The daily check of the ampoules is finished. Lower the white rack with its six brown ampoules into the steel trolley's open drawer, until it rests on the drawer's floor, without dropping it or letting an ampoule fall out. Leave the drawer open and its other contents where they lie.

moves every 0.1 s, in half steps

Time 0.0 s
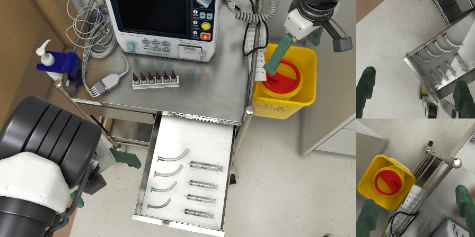C569 R559666353500600500418500443124e628570340 L453659276500600500582500557124e452565205

hold
R500506500e501522510 L500506500e490524501
R500520500e502562523 L500520500e476564503
R500540500e502582526 L500540500e474580505
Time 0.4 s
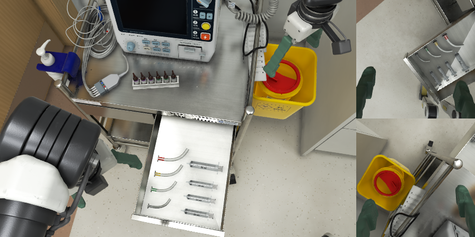C569 R559668353500600500418500443124e628576342 L453661276500600500582500557124e450571206

R499552501499500499500e499572517 L499552501499500499500e483568505
R500556503e498558513 L499556501e488556505
R501550499e500548511 L500550500e491548502
R501544499e501542510 L501544499e493542501
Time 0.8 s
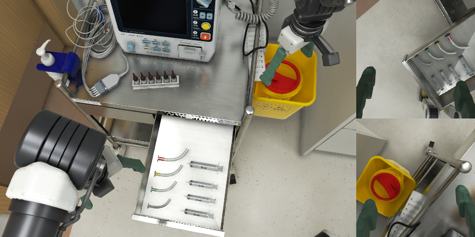C569 R559679353501600499418500443124e628590345 L453673276501600500582500557124e447584206

R500538500e501538507 L500538500e494538500
R499532501e503536506 L500532500e494536500
R500520500e504526504 L500520500e496528498
R500504500501500501500 L500504500501500501500
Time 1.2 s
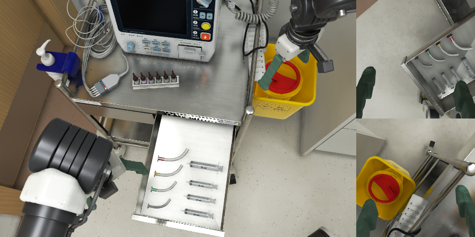C569 R558687353500600500418500443124e628597347 L453680277500600500582500557124e445592206

hold
hold
hold
R500504500
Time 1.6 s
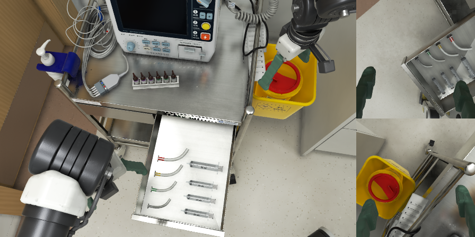C569 R559686353500600500418500443124e629597347 L453679276500600500582500557124e445592206

R496502498500496500500
R487498495500482503500e493484493
R473496492500466506496e488464484
R461496490501450507500e484458480
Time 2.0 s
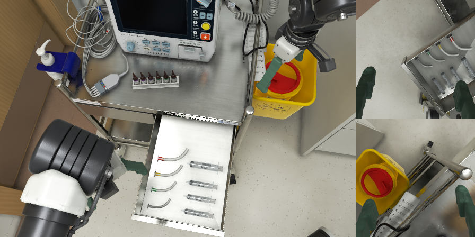C569 R555685352497600500429498429121e627594345 L453679276500600500582500557124e445591206

R450494487502434509493e475472482
R441494486505420512500e478486488
R434494488506414516496e479490489
R434496490509410516500e478488488
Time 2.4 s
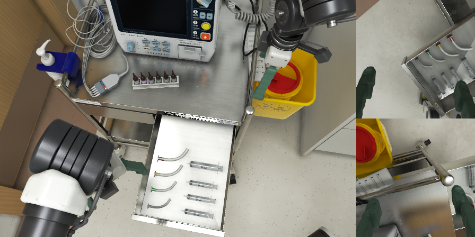C569 R542684349489599500481497402113e622589342 L453679276500600500582500557124e445592206

R432496492511410515496
R432498495514410515500
R432500497516410515497
R435500500519410515500e476492486
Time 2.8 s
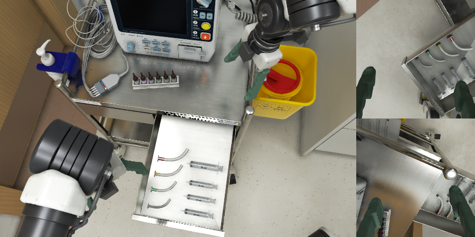C569 R527684348479598499546509412106e616588339 L453679276500600500582500557124e445591206

R436500502521412516496e474490483
R436500505523412516500
R436502507526412517497
R436506510529414517500
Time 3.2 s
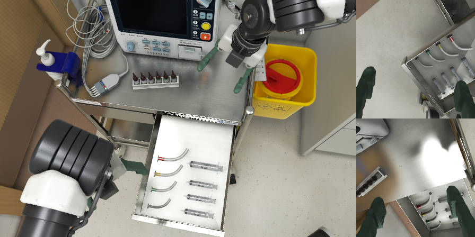C569 R514684350469595499588528461099e610587336 L453679276500600500582500557124e445592206

R436506513531414515496e471502486
R437508517532414517500e469502485
R438508519535416517496
R440510520536418516500
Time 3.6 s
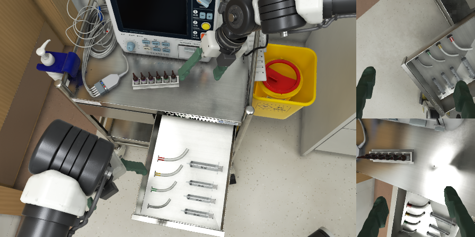C569 R500686353459591498588539527091e602588332 L453679276500600500582500557124e445591206

R440512523539418516497
R438514527540418517500 L500500500
R439514529543420517496
R441514530546422517500
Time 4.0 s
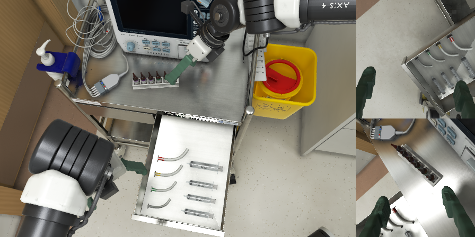C569 R487689359451587498550530582084e594593330 L453679276500600500582500557124e445591206

R444514533545426516500
R451514532540434514500
R458514528535446514496e484550506
R468510521528460512500e491544508
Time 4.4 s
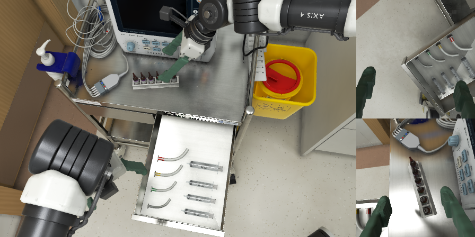C569 R477692365443582497505507600080e588603329 L453679276500600500582500557124e445592206

R481508515520474506500e494530505 Le499500499
R490500507
hold
hold
hold
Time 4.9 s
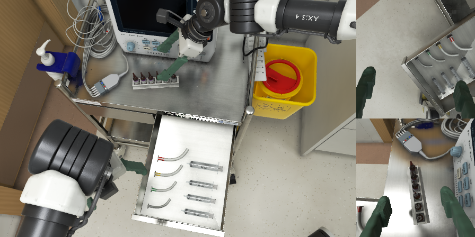C569 R475692366442581498497501600080e586607329 L453679276500600500582500557124e445592206

R497514500501500501494
R490532498501500501485e493532504
R487554498e490556504
R487568498500500500491e489566500
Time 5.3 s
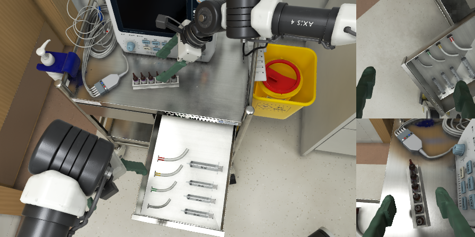C569 R473698366442581498497500600065e585614329 L453679276500600500582500557124e445592206

R489574500e486570494
R489570500501500501497e483568491
R490556498e485556490
R493540498e488540490
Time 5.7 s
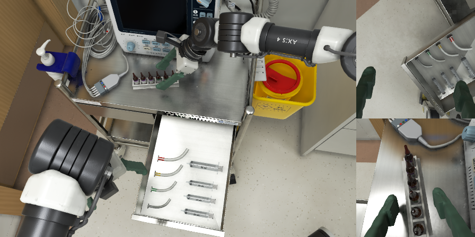C569 R471712366441581498496500600056e582628328 L453679276500600500582500557124e445592206

R499520501e496522496
R500508500
hold
hold
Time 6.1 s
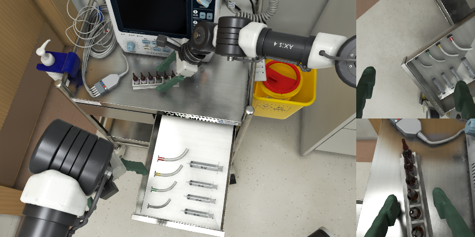C569 R471715366441581498497500600056e581631327 L453679276500600500582500557124e445592206

R499498499500500500466
hold
R500500500
hold
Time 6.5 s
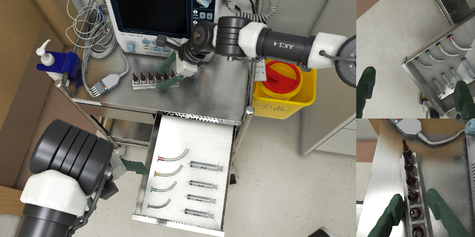C569 R471715366441581498497500600038e581631327 L453679276500600500582500557124e445592206

hold
hold
hold
R500500500500500500494
hold
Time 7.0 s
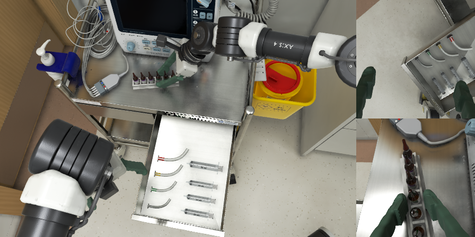C569 R471715366441581498497500600026e581631327 L453679276500600500582500557124e445592206

hold
hold
hold
R500484500
R501470499
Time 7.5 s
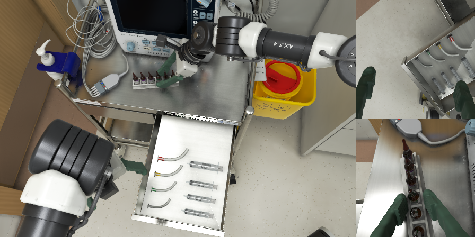C569 R471715366441581498497500600026e581630327 L453679276500600500582500557124e445592206

R509454489500504500500
R521452472500508500500
R531464457500512500500
R539488445497516500500e558474542
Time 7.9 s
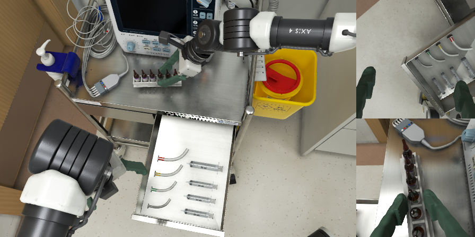C569 R474706362441581502501499600026e589618334 L453679276500600500582500557124e445592206

R546500435497518500500e563502545
R554500428499520499500e562512541
R560498420499522499500e548500529
R561500413499524499500
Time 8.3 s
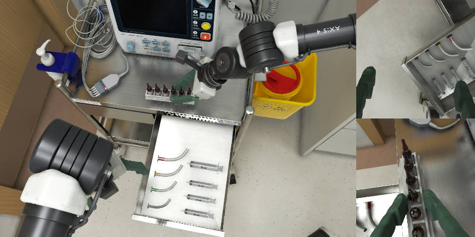C569 R486705346442581511518500598026e602618342 L453679276500600500582500557124e445592206

R560498415499524499500
R560502415499524499500
R558512419499524499500
R552534427499520499500e478504488
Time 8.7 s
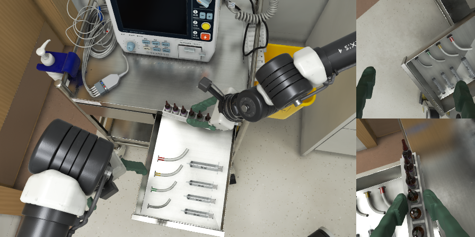C569 R497705330444580520533500594026e604617343 L453679276500600500582500557124e445592206

R540554444499516499500
R522568468
R509570489499504499500
R501556499
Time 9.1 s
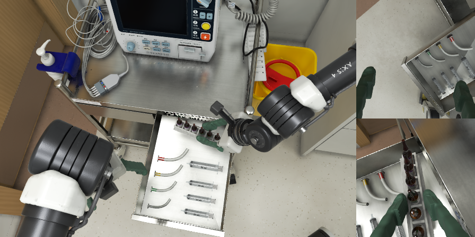C569 R504718320447581525542500591026e600624341 L453679276500600500582500557124e445591206

R500534500
R501516499
hold
hold
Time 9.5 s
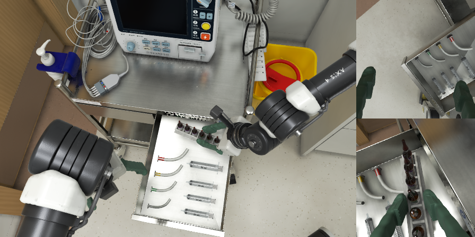C569 R504723320447581525543500590026e600627341 L453679276500600500582500557124e445591206

hold
R500514500
R501534499
R501558499e492536494
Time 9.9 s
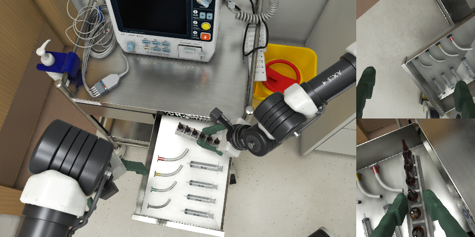C569 R505726320447581525543500590026e600630341 L453679276500600500582500557124e445591206

R501570499e489542491
R500572497
R499562499
R500546500
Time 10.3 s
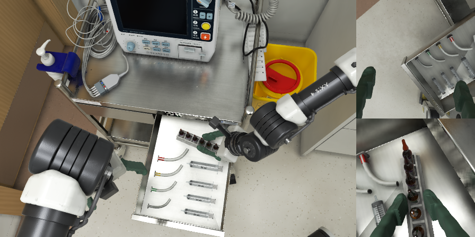C569 R504742320447581525543500590026e598639340 L453679276500600500582500557124e445592206

R503530500
R501518501
R500512500
R500508500
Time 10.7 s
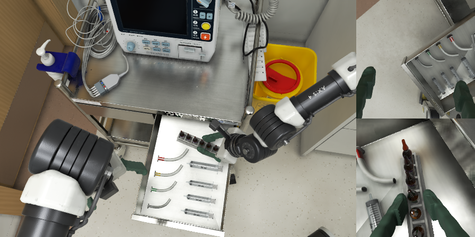C569 R504746320447581525543500590026e599642339 L453679276500600500582500557124e445592206

hold
hold
R500502500500500500510
R500500500500500500520
hold
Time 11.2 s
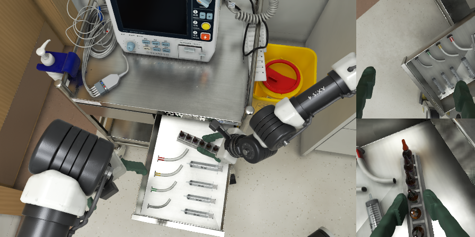C569 R504746320447581525543500590028e598642339 L453679276500600500582500557124e445592206

hold
hold
R500496500
R500484500
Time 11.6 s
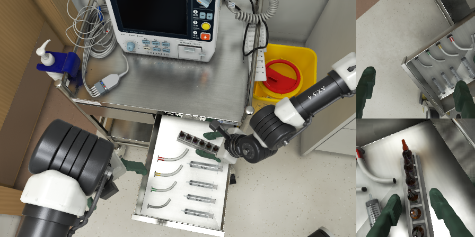C569 R504746320446581525543500590046e599642339 L453679276500600500582500557124e445592206

R500466500
R500444500e504460507
R500424500500500500503e503448506
R499412499500500500503e501438504
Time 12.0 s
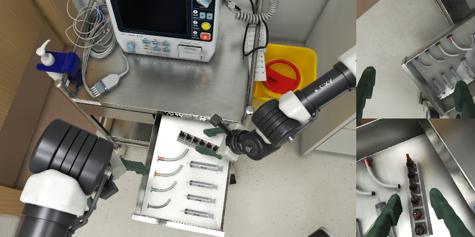C569 R505734320446580525543500590046e599635341 L453679276500600500582500557124e445591206

R499406496500500500512e500432503
R498400491
R496398484499500499510
R495404483
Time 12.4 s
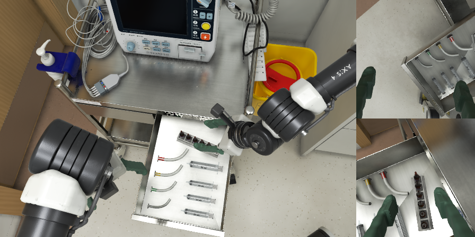C569 R504716319446580525542500591060e600620341 L453679276500600500582500557124e445592206

R495418483501500499505
R496438487
R498456491e496462493
R500478497
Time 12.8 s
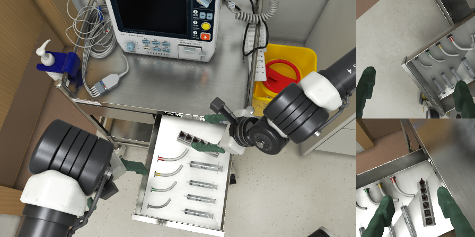C569 R504699315446580525542500591070e599611339 L453679276500600500582500557124e445592206

hold
R499500499
hold
R500500500
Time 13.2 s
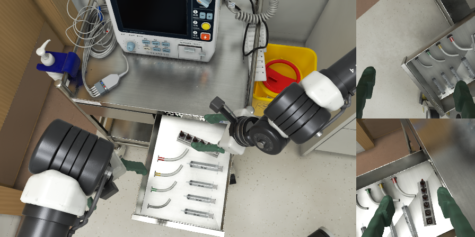C569 R503698315446581525542500591070e599610338 L453679276500600500582500557124e445592206

hold
hold
hold
hold
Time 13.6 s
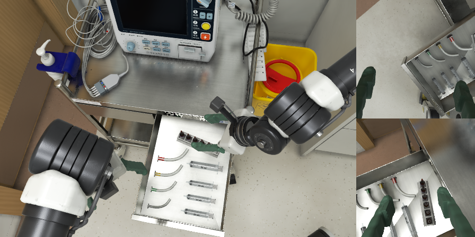C569 R504698315446580526542500591070e599610338 L453679276500600500582500557124e445592206

hold
hold
hold
hold
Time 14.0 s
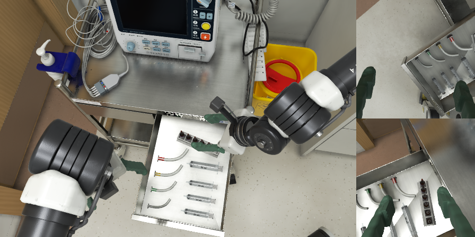C569 R504698315446580525542500591070e599610338 L453679276500600500582500557124e445592206

done
